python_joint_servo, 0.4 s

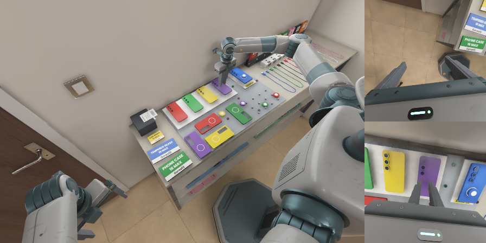R joints 78 62 -80 98 -96 91 -124, 593 -433 79, 0 0 -100, -34 -94 0, 23. L joints -29 126 22 101 119 -74 23, 541 481 253, 0 0 -100, 0 -100 0, 128. Torso joints 723. Base. Camera 270 375 866, 38 -43 -82, -81 -59 -6
right.servo_j([1.368, 1.084, -1.389, 1.717, -1.670, 1.581, -2.171])
right.gripper.move(0.023)
left.servo_j([-0.509, 2.192, 0.390, 1.758, 2.077, -1.293, 0.393])
left.gripper.move(0.128)
torso.move(0.723)
base.move(0.000, 0.000, 0.000)

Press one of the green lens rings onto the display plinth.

right.servo_j([1.287, 1.253, -1.393, 1.741, -1.677, 1.493, -2.311])
left.servo_j([-0.511, 2.193, 0.390, 1.756, 2.077, -1.292, 0.392])
